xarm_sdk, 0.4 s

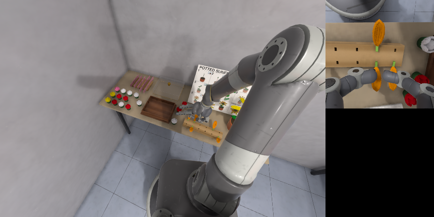R 476 -11 77, 5 12 -99, 33 93 13, 9, tips 0 -17 158, 30 124 157, 0 15 160, -30 124 157. Base. Camera 13 164 811, 58 6 -81, 10 -99 0
arm.set_servo_cartesian([476.4, -11.4, 77.0, 172.6, 0.1, 160.3])
arm.set_gripper_position(48)
arm.move_thumb(0.0, -16.9, 157.9)
arm.move_index(30.3, 124.3, 157.0)
arm.move_middle(0.0, 14.9, 160.2)
arm.move_ring(-30.3, 124.4, 157.0)
base.move(0.0, 0.0, 0.0)

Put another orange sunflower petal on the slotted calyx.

arm.set_servo_cartesian([475.5, -13.2, 53.0, 172.6, 0.1, 159.8])
arm.set_gripper_position(49)
arm.move_thumb(0.0, -17.1, 158.0)
arm.move_index(30.3, 124.4, 156.9)
arm.move_middle(0.0, 15.0, 160.2)
arm.move_ring(-30.3, 124.3, 157.0)
